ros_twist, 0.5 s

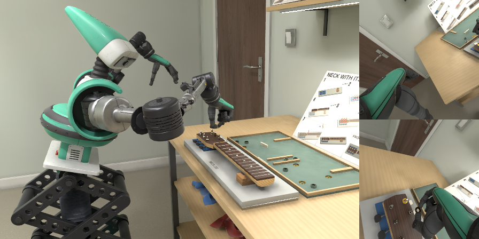R 526 -139 82, 1 0 -100, 81 58 1, 4, tips 18 33 107, 18 59 108, 7 44 65, -10 42 58, -22 41 52. L 403 230 224, 0 0 -100, -100 0 0, 96, tips 15 12 123, 21 -106 124, 4 -106 125, -13 -107 122, -28 -104 102. Base. Camera 88 -1277 432, 24 94 -25, 97 -26 -5

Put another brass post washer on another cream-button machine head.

right_twist: {linear: {x: -0.009, y: 0.006, z: -0.022}, angular: {x: 0.00, y: 0.00, z: 0.00}}
right_gripper: {position: 0.000}
right_thumb: {thumb_x: 0.000, thumb_y: 0.000, thumb_z: 0.000}
right_index: {index_x: 0.000, index_y: 0.000, index_z: 0.000}
right_middle: {middle_x: 0.000, middle_y: 0.000, middle_z: 0.000}
right_ring: {ring_x: 0.000, ring_y: 0.000, ring_z: 0.000}
right_little: {little_x: 0.000, little_y: 0.000, little_z: 0.000}
left_twist: {linear: {x: 0.000, y: 0.000, z: 0.000}, angular: {x: 0.00, y: 0.00, z: 0.00}}
left_gripper: {position: 0.096}
left_thumb: {thumb_x: 0.000, thumb_y: 0.000, thumb_z: 0.000}
left_index: {index_x: 0.000, index_y: 0.000, index_z: 0.000}
left_middle: {middle_x: 0.000, middle_y: 0.000, middle_z: 0.000}
left_ring: {ring_x: 0.000, ring_y: 0.000, ring_z: 0.000}
left_little: {little_x: 0.000, little_y: 0.000, little_z: 0.000}
cmd_vel: {linear: {x: 0.000, y: 0.000}, angular: {z: 0.000}}
